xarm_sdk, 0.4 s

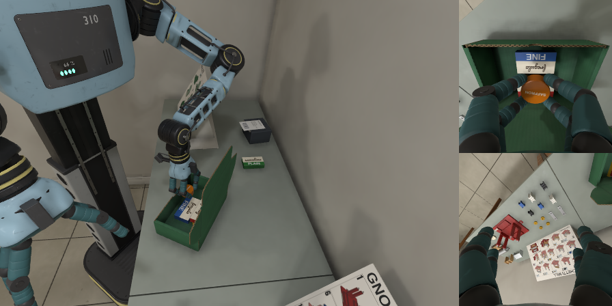R 438 -269 1170, 38 0 -93, 0 100 0, 112, tips 19 -66 131, 19 66 131, -19 66 131, -19 -66 131. L 340 77 925, 13 2 -99, -19 98 0, 21, tips 19 19 130, 19 -19 130, -19 -19 130, -19 19 130. Base. Camera 684 -289 1524, -36 66 -66, 84 54 8
right.set_servo_cartesian([438.4, -268.9, 1170.2, 180.0, 22.1, -179.8])
right.set_gripper_position(850)
right.move_thumb(18.6, -66.2, 131.2)
right.move_index(18.6, 66.5, 131.0)
right.move_middle(-18.6, 66.4, 131.2)
right.move_ring(-18.6, -66.4, 131.5)
left.set_servo_cartesian([340.3, 76.6, 925.4, -179.9, 7.3, -169.3])
left.set_gripper_position(162)
left.move_thumb(19.0, 18.5, 130.1)
left.move_index(18.6, -19.0, 130.3)
left.move_middle(-18.6, -18.7, 130.2)
left.move_ring(-18.6, 18.7, 130.3)
base.move(0.0, 0.0, 0.0)

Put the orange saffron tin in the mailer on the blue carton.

right.set_servo_cartesian([438.1, -268.7, 1170.4, 180.0, 22.1, -179.7])
right.move_thumb(18.6, -66.5, 131.2)
right.move_index(18.6, 66.2, 131.1)
right.move_middle(-18.6, 66.1, 131.3)
left.set_servo_cartesian([337.2, 77.9, 891.7, -179.9, 7.3, -169.3])
left.set_gripper_position(48)
left.move_thumb(18.7, 14.1, 128.8)
left.move_index(18.6, -11.8, 128.1)
left.move_middle(-18.6, -9.6, 127.2)
left.move_ring(-18.6, 10.1, 127.3)
